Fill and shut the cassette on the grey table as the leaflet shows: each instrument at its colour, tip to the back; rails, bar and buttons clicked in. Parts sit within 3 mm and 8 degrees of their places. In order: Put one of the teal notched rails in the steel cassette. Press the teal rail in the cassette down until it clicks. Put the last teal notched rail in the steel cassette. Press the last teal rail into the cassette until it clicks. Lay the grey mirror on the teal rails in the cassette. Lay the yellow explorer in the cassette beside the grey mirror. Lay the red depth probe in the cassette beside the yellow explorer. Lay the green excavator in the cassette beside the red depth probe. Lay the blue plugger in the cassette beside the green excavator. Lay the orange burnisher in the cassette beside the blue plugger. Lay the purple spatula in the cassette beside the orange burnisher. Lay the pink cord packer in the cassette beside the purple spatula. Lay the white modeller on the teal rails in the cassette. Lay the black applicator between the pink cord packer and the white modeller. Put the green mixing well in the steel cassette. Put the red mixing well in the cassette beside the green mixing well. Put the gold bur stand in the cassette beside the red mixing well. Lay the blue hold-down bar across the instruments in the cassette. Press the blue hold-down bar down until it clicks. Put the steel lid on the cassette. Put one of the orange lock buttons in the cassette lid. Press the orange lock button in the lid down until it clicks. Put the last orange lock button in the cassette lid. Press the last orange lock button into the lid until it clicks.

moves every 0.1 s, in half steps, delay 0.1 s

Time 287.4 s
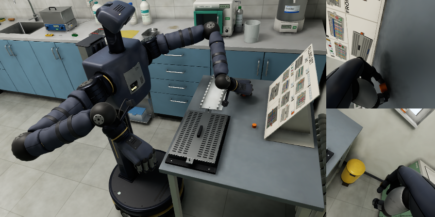C538 R468653378500600500585500448005t515533624i516561625m506544574r490540566l479539559e371633393 L586700523520573565404500530009t516471625i516437626m507456567r490458560l478459554e549625570

Lt499505500m500501504r500502503l500501504
Lm500502504r500502504
Li500498500m500501504l501501503
L500498500r500500502l501500502
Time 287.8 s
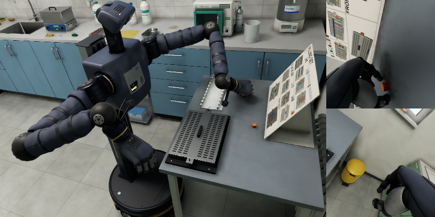C538 R468653378500600500585500448005t515533624i516561625m506544574r490540566l479539559e371633393 L586700523520573565404500530018t515477625i515429625m507458571r490460563l478460557e549625570

L500494500r500500502
L500488500m499499501l500500501
L500480500m499499501r500500502
L500474500r500499501
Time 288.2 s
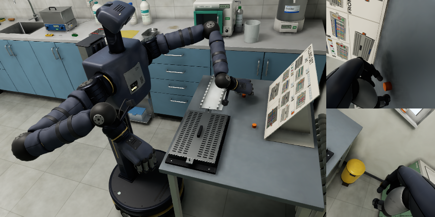C538 R468653378500600500585500448005t515533624i516561625m506544574r490540566l479539559e371633393 L586698523520573565404500530019t515477625i515429625m506458573r490460565l479461559e549624570

L500468502m500499501
L500466502m500499501
L500478500
hold
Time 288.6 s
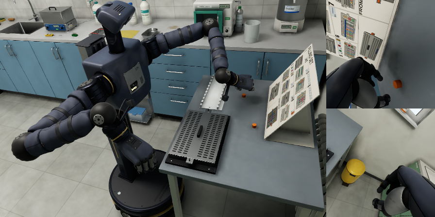C538 R468653378500600500585500448005t515533624i516561625m506544574r490540566l479539559e371633393 L586691523521573565405500530019t515477625i515429625m506457574r490460566l479461559e549621572

L500500500
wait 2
L500498500496500501500
L500496502489500505500
L499494504483500506500
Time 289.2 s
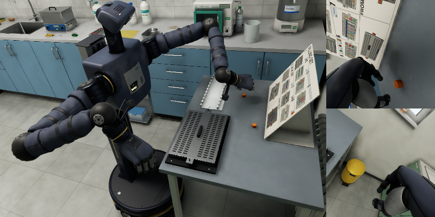C538 R468653378500600500585500448005t515533624i516561625m506544574r490540566l479539559e371633393 L586691523520575563405500530019t515477625i515429625m506456574r490460566l479461559e548621574

L501494504477500507500
L501492504473500508500e489496545
L501492504470500510500
L501494506468500510500
